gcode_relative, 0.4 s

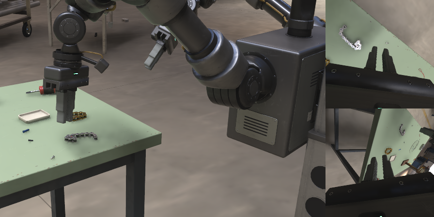R 426 175 136, 5 69 -72, -44 66 61, 14. L 346 541 91, -6 16 -99, -27 95 17, 15. Camera -474 1112 503, 62 -69 -37, -73 -68 4

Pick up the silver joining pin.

T1 G91 G1 X-6.3 Y34.4 Z1.6 A6.4 B29.4 C-22.3 S14.2
T2 G91 G1 X-4.1 Y23.2 Z-26.9 A-2.6 B6.8 C-38.4 S14.5
